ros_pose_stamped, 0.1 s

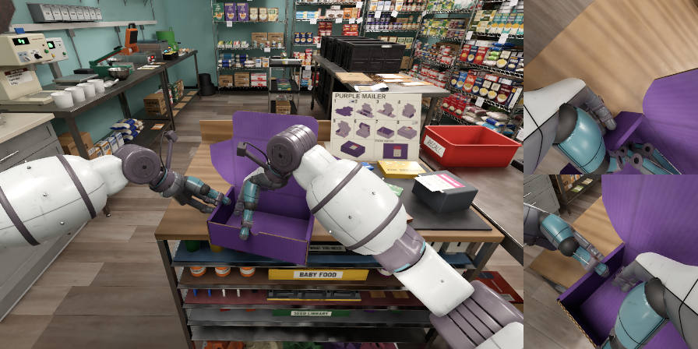R 735 51 61, -37 34 -86, 93 15 -33, 119, tips 21 -14 152, 30 130 154, 6 131 154. L 805 114 63, -3 -90 -44, -57 -34 74, 38, tips 24 -28 153, 30 -86 154, 6 -86 154. Base. Head 0 31. Camera 226 0 514, 85 0 -52, 0 -100 0
right_pose: {position: {x: 0.7354, y: 0.0506, z: 0.0609}, orientation: {x: -0.651, y: -0.713, z: -0.003, w: 0.261}}
right_gripper: {position: 0.1190}
right_thumb: {thumb_x: 0.0214, thumb_y: -0.0142, thumb_z: 0.1516}
right_index: {index_x: 0.0298, index_y: 0.1297, index_z: 0.1536}
right_middle: {middle_x: 0.0058, middle_y: 0.1306, middle_z: 0.1543}
left_pose: {position: {x: 0.8054, y: 0.1145, z: 0.0631}, orientation: {x: 0.806, y: -0.263, z: 0.147, w: 0.510}}
left_gripper: {position: 0.0380}
left_thumb: {thumb_x: 0.0237, thumb_y: -0.0278, thumb_z: 0.1532}
left_index: {index_x: 0.0295, index_y: -0.0861, index_z: 0.1541}
left_middle: {middle_x: 0.0057, middle_y: -0.0862, middle_z: 0.1543}
base: {forward: 0.0000, left: 0.0000, turn_left: 0.000}
head: {pan: 0.000, tilt: 0.548}

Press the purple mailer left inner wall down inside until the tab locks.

right_pose: {position: {x: 0.7364, y: 0.0496, z: 0.0599}, orientation: {x: -0.651, y: -0.713, z: -0.003, w: 0.261}}
right_thumb: {thumb_x: 0.0212, thumb_y: -0.0136, thumb_z: 0.1524}
right_index: {index_x: 0.0297, index_y: 0.1292, index_z: 0.1537}
right_middle: {middle_x: 0.0055, middle_y: 0.1308, middle_z: 0.1543}
left_pose: {position: {x: 0.8042, y: 0.1182, z: 0.0556}, orientation: {x: 0.808, y: -0.262, z: 0.144, w: 0.508}}
left_gripper: {position: 0.0234}
left_thumb: {thumb_x: 0.0236, thumb_y: -0.0331, thumb_z: 0.1523}
left_index: {index_x: 0.0295, index_y: -0.0844, index_z: 0.1541}
left_middle: {middle_x: 0.0057, middle_y: -0.0853, middle_z: 0.1543}
base: {forward: 0.0002, left: 0.0000, turn_left: 0.000}
